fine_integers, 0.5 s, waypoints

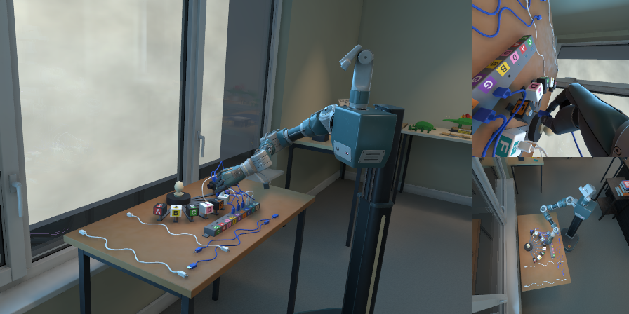R 559 -166 116, 42 -60 -68, 82 57 1, 1, tips 19 35 125, 16 57 126, 6 45 63, -10 44 55, -22 42 50. Base. Camera 959 1428 714, -27 -93 -26, -96 26 7
55857,-16639,11622,11061,20961,-4733,57,1930,3539,12487,1574,5712,12644,620,4480,6278,-994,4356,5517,-2212,4160,5024,0,0,0

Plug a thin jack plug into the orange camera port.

56059,-17172,10882,11502,21161,-5622,0,1860,4914,12054,1850,4250,12149,615,4458,6287,-1018,4303,5581,-2158,4161,5066,-6,3,2
